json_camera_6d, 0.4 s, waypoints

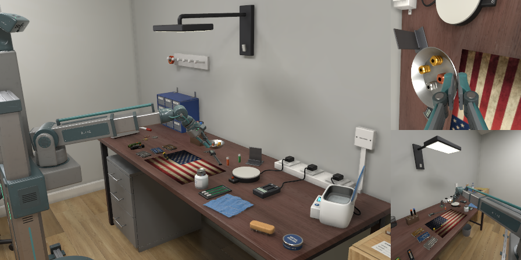R 64 76 1931, 62 71 34, -57 70 -42, 5. Base. Camera 786, -3 -96 -28
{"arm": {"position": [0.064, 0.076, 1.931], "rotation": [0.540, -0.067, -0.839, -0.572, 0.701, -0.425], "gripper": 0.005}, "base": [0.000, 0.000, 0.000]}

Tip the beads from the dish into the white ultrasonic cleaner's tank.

{"arm": {"position": [0.111, 0.097, 1.829], "rotation": [0.429, -0.049, -0.902, -0.643, 0.685, -0.343], "gripper": 0.000}, "base": [0.000, 0.000, 0.000]}
